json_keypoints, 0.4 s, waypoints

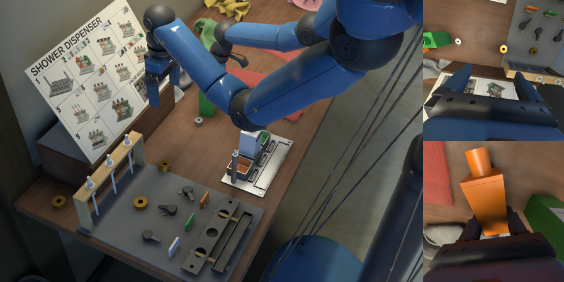R 607 -271 831, 18 10 -98, -50 87 -1, 54. L 575 62 1062, 0 0 -100, 0 100 0, 94. Base. Camera -10 925 1910, 32 -63 -71, -89 -46 1
{"right": {"points": [585.3, -282.5, 948.2, 625.5, -302.6, 831.0, 588.8, -238.7, 830.6]}, "left": {"points": [574.9, 62.1, 1181.6, 574.9, 119.1, 1061.6, 574.9, 5.1, 1061.6]}, "base": [0.0, 0.0, 0.000]}

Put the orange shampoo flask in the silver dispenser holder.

{"right": {"points": [586.4, -282.1, 965.9, 623.2, -298.0, 848.4, 592.1, -242.5, 848.4]}, "left": {"points": [557.7, 58.5, 1176.6, 572.4, 107.0, 1058.2, 563.1, 13.5, 1056.0]}, "base": [0.2, 0.1, 0.000]}
